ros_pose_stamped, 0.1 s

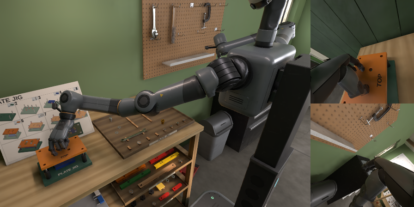R 475 -469 296, -5 -36 -93, 49 -82 29, 96, tips 17 -13 122, 29 106 123, 6 107 125, -18 107 121. L 510 695 99, -1 1 -100, 57 -82 -1, 25, tips 17 -19 123, 26 -75 125, 6 -45 64, -14 -43 56. Base. Camera -226 828 687, 64 -59 -49, -67 -74 1
right_pose: {position: {x: 0.4749, y: -0.4689, z: 0.2963}, orientation: {x: 0.951, y: 0.246, z: -0.072, w: 0.172}}
right_gripper: {position: 0.0960}
right_thumb: {thumb_x: 0.0169, thumb_y: -0.0128, thumb_z: 0.1219}
right_index: {index_x: 0.0291, index_y: 0.1060, index_z: 0.1235}
right_middle: {middle_x: 0.0056, middle_y: 0.1070, middle_z: 0.1246}
right_ring: {ring_x: -0.0180, ring_y: 0.1068, ring_z: 0.1211}
left_pose: {position: {x: 0.5100, y: 0.6948, z: 0.0989}, orientation: {x: -0.953, y: -0.301, z: 0.006, w: 0.006}}
left_gripper: {position: 0.0246}
left_thumb: {thumb_x: 0.0171, thumb_y: -0.0187, thumb_z: 0.1234}
left_index: {index_x: 0.0260, index_y: -0.0746, index_z: 0.1249}
left_middle: {middle_x: 0.0056, middle_y: -0.0451, middle_z: 0.0638}
left_ring: {ring_x: -0.0135, ring_y: -0.0426, ring_z: 0.0565}
base: {forward: 0.0000, left: 0.0000, turn_left: 0.000}

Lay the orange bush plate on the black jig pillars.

right_pose: {position: {x: 0.4742, y: -0.4701, z: 0.2961}, orientation: {x: 0.951, y: 0.246, z: -0.071, w: 0.171}}
right_thumb: {thumb_x: 0.0168, thumb_y: -0.0127, thumb_z: 0.1219}
right_index: {index_x: 0.0291, index_y: 0.1059, index_z: 0.1235}
left_pose: {position: {x: 0.5101, y: 0.6939, z: 0.0987}, orientation: {x: -0.954, y: -0.301, z: 0.004, w: 0.006}}
left_gripper: {position: 0.0098}
left_thumb: {thumb_x: 0.0215, thumb_y: -0.0445, thumb_z: 0.1165}
left_index: {index_x: 0.0241, index_y: -0.0496, index_z: 0.1178}
left_ring: {ring_x: -0.0134, ring_y: -0.0427, ring_z: 0.0564}
base: {forward: 0.0000, left: 0.0001, turn_left: 0.000}
